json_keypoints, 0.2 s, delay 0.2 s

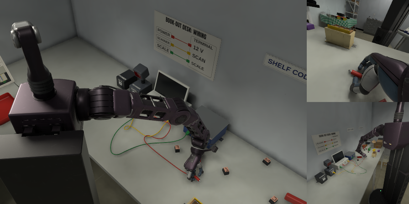R 76 -539 3, -37 -25 -89, -55 84 0, 14, tips 14 21 91, 14 58 92, 5 36 62, -8 34 55, -17 32 50. Base. Camera -620 -258 1139, 73 -8 -68, -10 -100 1
{"arm": {"points": [120.9, -509.9, 110.8, 85.3, -553.5, 3.4, 66.8, -525.5, 3.4], "thumb": [14.0, 20.9, 90.5], "index": [14.1, 57.8, 91.8], "middle": [5.5, 36.2, 62.3], "ring": [-8.3, 33.7, 55.3], "little": [-17.5, 32.2, 49.5]}, "base": [0.0, 0.0, 0.000]}

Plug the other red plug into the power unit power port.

{"arm": {"points": [121.0, -510.0, 105.3, 85.7, -553.9, -2.0, 66.9, -525.5, -2.0], "thumb": [14.1, 20.6, 90.5], "index": [13.8, 58.4, 91.6], "middle": [5.5, 36.2, 62.4], "ring": [-8.3, 33.6, 55.3], "little": [-17.6, 32.2, 49.3]}, "base": [0.2, 0.1, 0.000]}
